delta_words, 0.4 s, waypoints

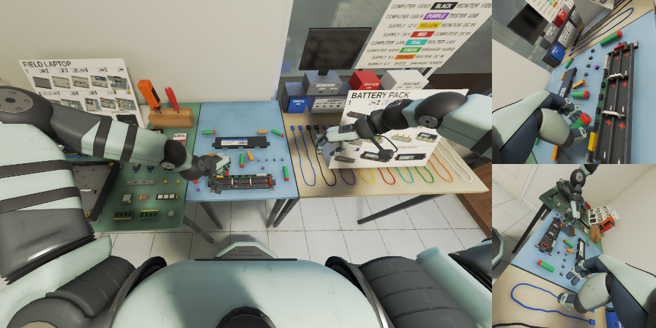R 269 444 323, -1 100 -1, -94 0 34, 24, tips 12 21 105, 20 58 105, 5 57 105, -8 34 55. L -84 553 312, 0 100 8, -55 6 -83, 14, tips 12 -25 104, 20 -51 105, 6 -51 105, -9 -35 48. Base. Head 0 58. Camera 608, 0 85 53, 100 0 0

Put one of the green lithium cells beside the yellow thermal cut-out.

R right 1 open 1t500500500i500499500m500499500r500500500 L right 4 up 1 near 17 tipaway 2 ccw 24 tipright 2 close 13t501490497i499505498m500505498r500499499
